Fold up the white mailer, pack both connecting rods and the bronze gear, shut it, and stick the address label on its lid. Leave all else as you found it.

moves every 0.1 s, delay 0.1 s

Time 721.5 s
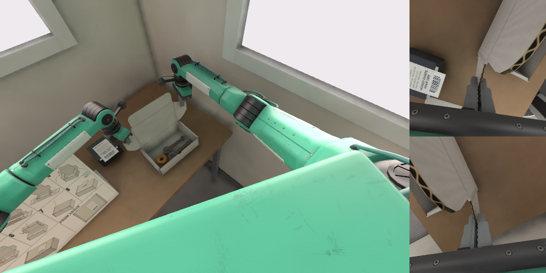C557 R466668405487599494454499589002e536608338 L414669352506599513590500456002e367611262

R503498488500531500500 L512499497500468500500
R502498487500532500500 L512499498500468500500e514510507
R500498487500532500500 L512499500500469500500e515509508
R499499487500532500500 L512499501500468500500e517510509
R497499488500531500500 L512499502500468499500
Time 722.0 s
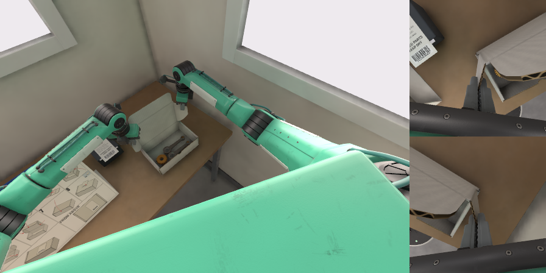C557 R467668399486599502513500599002e543618332 L420669352498599514599500514002e373617263

R496498488500531500500 L511499504500469499500
R495498489500529499500 L510499505500471500500
R494499490500527500500 L509499504500473500500
R497500490502521502500 L509500502502479502500
R500501490505515505500 L509501499505485504500
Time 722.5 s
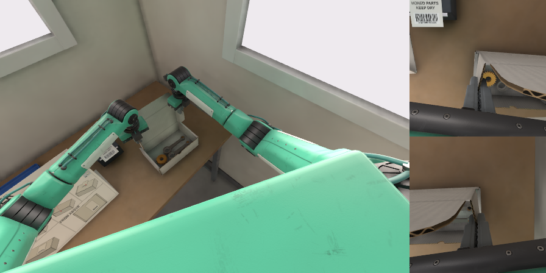C557 R465668394489599509565500576002e541624326 L425669354490599511575500566002e384623267

R505503489508507508500e522518484 L511504494509492508500
R509506488511501511500 L512506490511498511500
R512508488513499512500 L512508488512502513500
R511510488514498512500 L512510488512503513500e502506493
R510511489513498512500 L511511489512502513500e504506495
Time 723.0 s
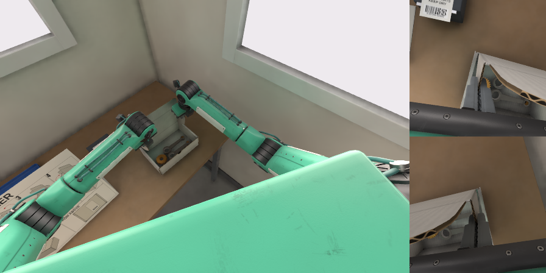C557 R468671389474593527575502567002e554635315 L430672351472593526565498576002e387628264

R509512490513498512500 L510512490512501513500
R508513490513498512500 L510513490511502513500
R508514491513498511500 L509514491511502513500
R507515492512498510504 L508514492510502512504
R505514492510499510500 L507514493509501511500
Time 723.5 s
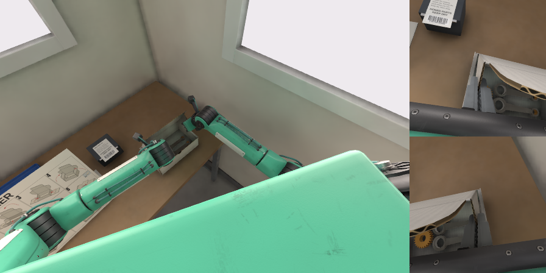C557 R473678385452574548572502569002e571644298 L435678346451574547567497574002e390632261

R504512494508500508500 L505512495507500509500
R502509495506500505500 L504509496505501506500e508502502
R501506496503499502500 L503506498502501503500e504500503
hold
hold
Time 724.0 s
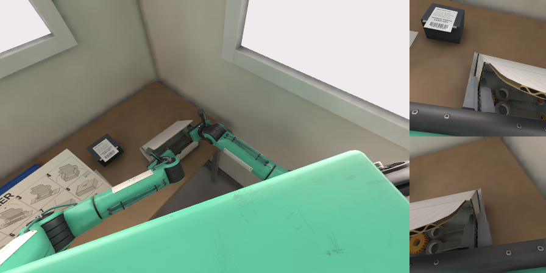C557 R475683383442558558572503569002e576647288 L437684344441558557568496573002e394635260

hold
R499501498499500499523
hold
hold
hold
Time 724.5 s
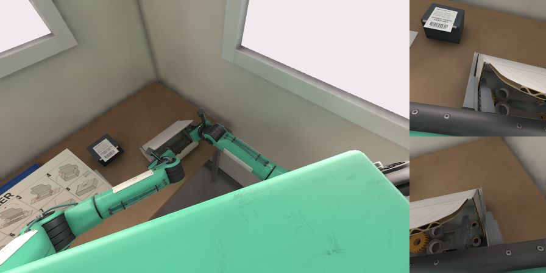C557 R475683383442558557572503569025e576648288 L437684345441558557568496573002e395635260

R504495496
R510487490499500498500
R520482492497500497500
R530481502495500495500
R533479513494497490508
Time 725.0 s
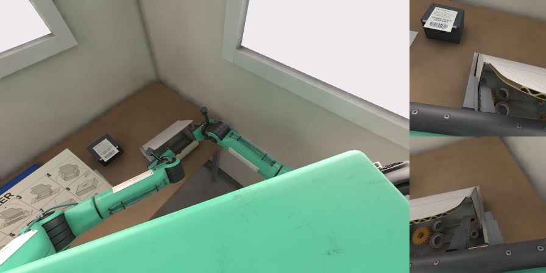C557 R481678380444562555572503569025e581647288 L437684345442558557568497573002e395635260

R528476521492491484500
R518472519492486479520
R508467510494481476500
R502464503495477475515
R499464501495475475500
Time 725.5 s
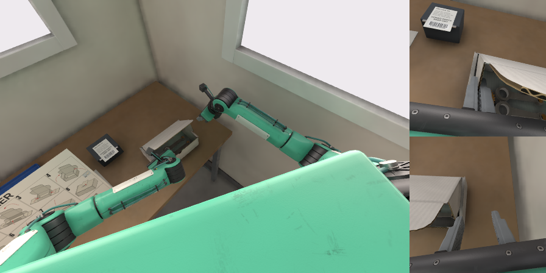C557 R491663387460585535551489585057e589631311 L437684344442558557568497573002e394635260

R492470499495474476523
R483478497495472479500
R475486494494471482525
R470494492494471484500
R472503492495477487504
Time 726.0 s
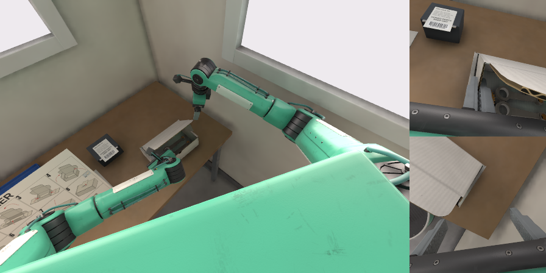C557 R483651386485598512494487599108e575615333 L437684344442558557568497573002e395635260

R480512493497488493500
R489513495498496497500
R496507497
hold
hold
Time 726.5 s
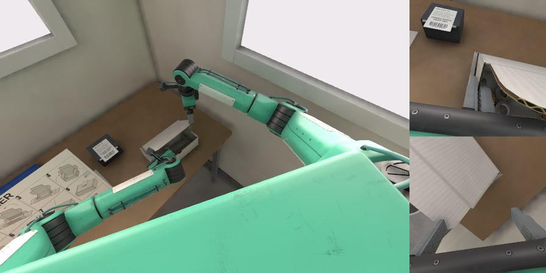C557 R476656384495600505475494597110e561612338 L437684344441558557568497573002e394635260

hold
L500500499499500500523
hold
hold
hold
L503495496
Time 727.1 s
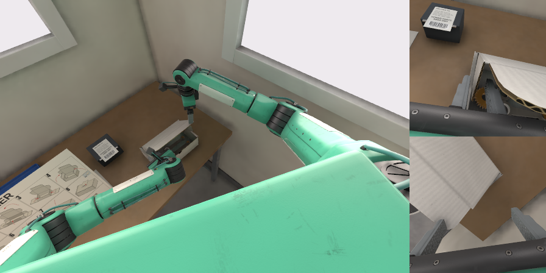C557 R476656384495600505475494597110e561612338 L437684344441558556568498573025e395635260

R497501500502502502500 L510489489
R496501500 L506484477497500497503
R496502500 L492480465493500492500e475496482
R496502499 L475483469488501485517e460488476
R495502499502502502500 L462491489484503478500e454480477
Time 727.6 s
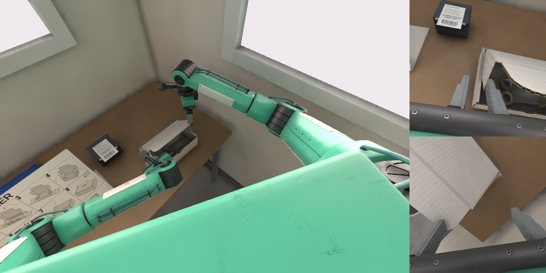C557 R475656384494600505476493597110e560612338 L437677333447568552568497573038e389635255

R499507497 L459496512483504473522e457475485
R508516491 L464497532484504470500e468474498
R514523487 L474498545487504470521
R515524486 L486502552489505473500
R513524488 L498509554492505478512
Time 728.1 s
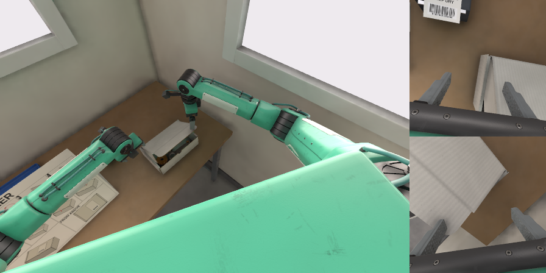C557 R478662381493600507478492597110e566616335 L420675344490594532569484570087e372623251

R512525489 L508515555495504482500
R511526490 L516521554497503485510
R509526491 L520525552498503487500
R508526492 L522530543499504488500
R506524494 L524536531499504489500
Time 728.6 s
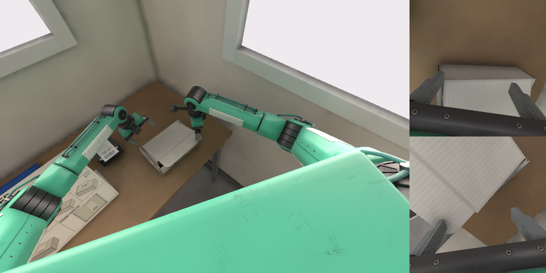C557 R483678375492599507478491597109e571622328 L425686377528594521566466567109e387622272

R505524495 L525538519499503491500
R503525496 L524531508499502494500
R502526497501499500500 L520523499500502496500
R500524498504499503500 L512511496
R499521500507500506500 L503503496500500500500
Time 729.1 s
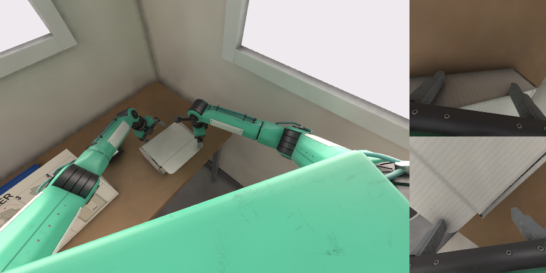C557 R485693373491599508478490597110e571626324 L436703384542589518563457565109e409620287

R498519501508500507500 L501500497
R497520502508500507500
R498520502507500506500
R498519502506500504500
R498517503505500503500
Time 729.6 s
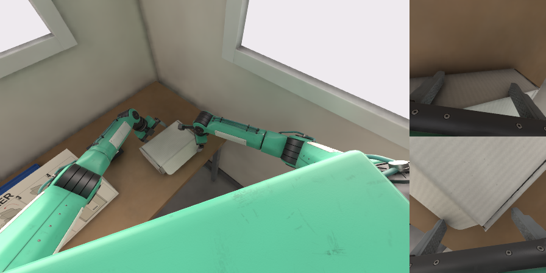C557 R483702375479596519480477595110e575630319 L437703385541589518563457565109e410620287

R496513504
R495505506
R493496508504501501500
R492483508505501503500
R492476507505501504500
